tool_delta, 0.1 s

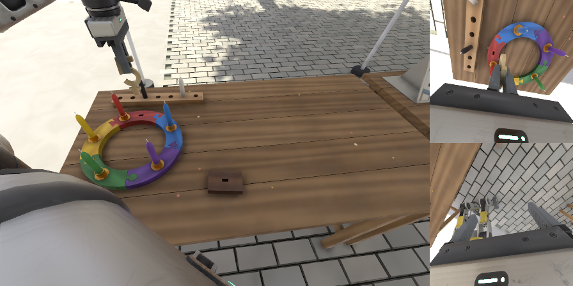R 439 170 -32, 0 100 0, 85 0 -52, 110. L -232 246 465, 0 100 -1, 12 -1 -99, 8. Base. Head 31 50. Camera 457, 0 77 64, 100 0 0

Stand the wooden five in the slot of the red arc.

R500500500 L480476540501500499492 B500500500
